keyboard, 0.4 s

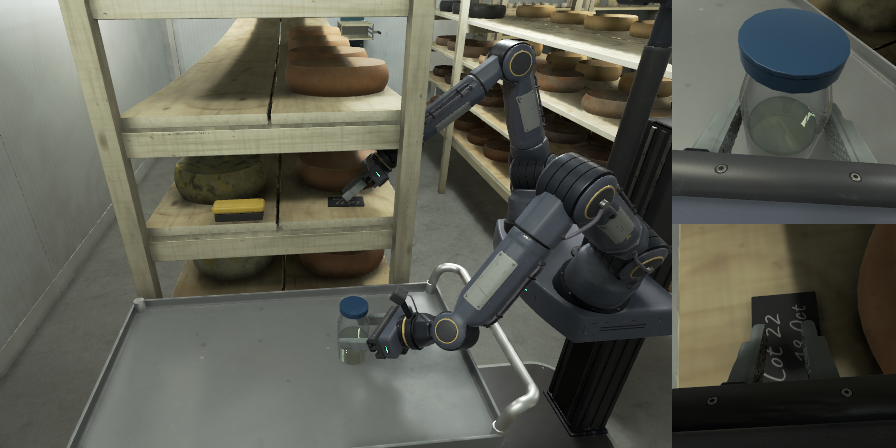R 31 526 1105, -71 70 -5, -1 6 100, 30. L 38 651 697, -79 43 45, 49 0 87, 68. Camera 1569, 0 49 87, 100 0 0

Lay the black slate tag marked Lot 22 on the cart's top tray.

R> f1 x30 L> x10
